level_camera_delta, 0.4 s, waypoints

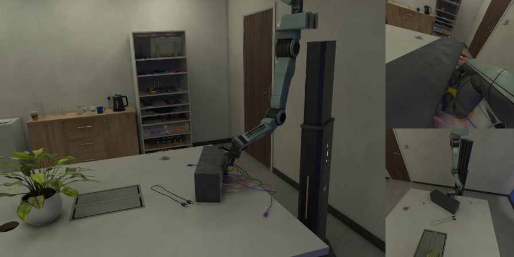R 150 705 1646, -32 94 7, 11 -3 99, 12, tips 22 34 129, 23 79 130, 8 52 85, -13 50 75. Base. Camera 1574, -1 26 97, 100 5 0

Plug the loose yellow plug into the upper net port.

R533505496493516483499t500502500i499502500m500500504r500499505 B500500500
